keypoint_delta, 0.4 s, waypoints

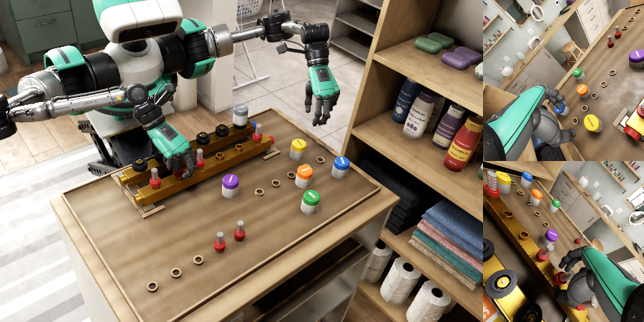R -118 762 827, 0 100 0, 85 0 -53, 41, tips 15 19 124, 24 74 125, 5 76 125, -10 42 60, -22 40 55. L 246 684 990, -1 100 0, -30 0 95, 47, tips 15 -16 124, 24 -78 125, 6 -78 125, -10 -40 66, -21 -39 59. Base. Camera 1707, 4 66 75, 100 -6 0

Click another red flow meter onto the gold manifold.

R500487500496500502504500497t500500501i499499501m500499501r500500505l501499504 L500500500499500504501500496t500500500i500500500m500499500r500500500l500500500 B500500500
